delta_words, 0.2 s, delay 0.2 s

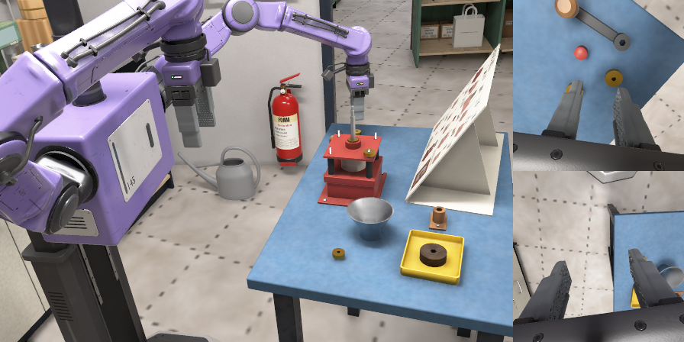R -132 342 750, 0 100 0, 22 0 98, 66. L 229 625 1373, -1 100 -1, -1 1 100, 36. Base. Camera 710, -6 50 87, 99 11 0

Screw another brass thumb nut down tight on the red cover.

R right 0 L right 2 down 38 away 24 tipaway 1 ccw 9 B500500500
